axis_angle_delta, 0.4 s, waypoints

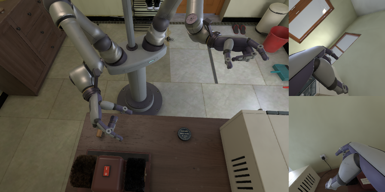R 637 -297 1109, 66 65 -39, 74 -66 13, 57, tips 17 -3 137, 27 105 139, 6 36 98, -11 31 88. L 662 173 1212, 92 -40 -4, -40 -89 -21, 57, tips 17 3 137, 27 -105 138, 6 -36 98, -11 -31 88. Camera 844 -299 1618, -47 20 -86, 44 90 -3

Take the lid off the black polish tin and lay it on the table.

right position: 6.9 9.4 -8.3; rotation: 0.47 0.11 -0.88 11.8; gripper: 5.7; thumb: 0.0 0.0 0.0; index: 0.0 0.0 0.0; middle: 0.0 0.0 0.0; ring: 0.0 0.0 0.0
left position: 5.0 -3.9 -7.0; rotation: 0.33 0.01 -0.94 25.6; gripper: 5.7; thumb: 0.0 0.0 0.0; index: 0.1 0.0 0.0; middle: 0.0 0.0 0.0; ring: 0.0 0.0 0.0
